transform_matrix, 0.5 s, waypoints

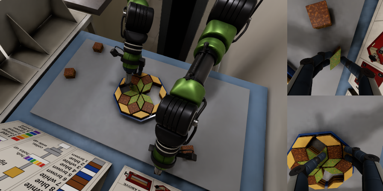R 486 -51 63, 0 0 -100, -100 -2 0, 45, tips 0 -32 145, 12 30 146, -12 31 147. L 723 150 42, 0 0 -100, 99 13 0, 21, tips 0 21 146, 12 -15 147, -12 -19 147. Base. Camera 783 116 587, -41 -17 -90, -39 92 0
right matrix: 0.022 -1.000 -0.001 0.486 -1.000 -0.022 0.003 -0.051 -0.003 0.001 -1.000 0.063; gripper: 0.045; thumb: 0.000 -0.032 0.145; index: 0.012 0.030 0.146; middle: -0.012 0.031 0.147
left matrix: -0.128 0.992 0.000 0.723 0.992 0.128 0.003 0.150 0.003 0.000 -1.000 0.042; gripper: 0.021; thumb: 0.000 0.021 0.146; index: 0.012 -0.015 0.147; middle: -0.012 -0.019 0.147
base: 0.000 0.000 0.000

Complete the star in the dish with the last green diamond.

right matrix: -0.004 -1.000 -0.001 0.487 -1.000 0.004 -0.006 -0.057 0.006 0.001 -1.000 0.078; gripper: 0.046; index: 0.012 0.031 0.146
left matrix: -0.128 0.992 0.000 0.722 0.992 0.128 0.003 0.150 0.003 0.000 -1.000 0.064; gripper: 0.005; thumb: 0.000 0.016 0.145; index: 0.012 -0.014 0.146; middle: -0.012 -0.015 0.146
